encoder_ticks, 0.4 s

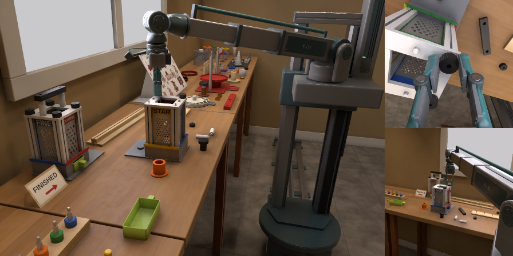R joints 51 99 172 172 0 -99 15, 549 -616 219, 0 0 -100, -91 -41 0, 25. Torso joints 690. Base. Camera 1564 -240 508, -90 -22 -37, -24 97 2
2628,3175,172,172,2047,918,2216,25,690,0,0,2048

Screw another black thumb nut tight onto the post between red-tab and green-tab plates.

2627,3175,172,172,2044,920,2948,21,690,0,0,2048
